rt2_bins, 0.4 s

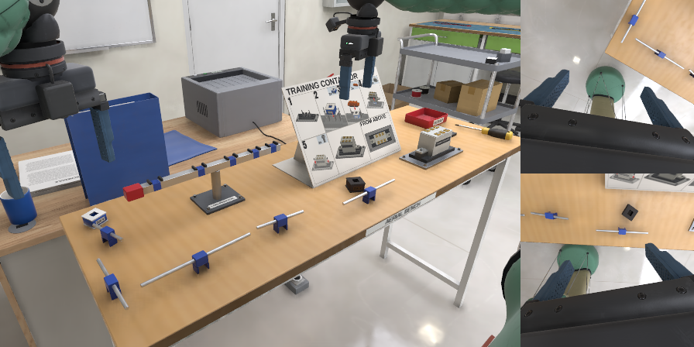R 531 -519 318, 0 0 -100, 0 -100 0, 110. L 633 120 343, 0 0 -100, 0 -100 0, 110. Base. Camera 171 304 560, 55 -69 -47, -79 -61 -2

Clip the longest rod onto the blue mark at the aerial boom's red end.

0 127 128 128 128 128 128 0 127 128 128 128 128 128 0 171 128 128
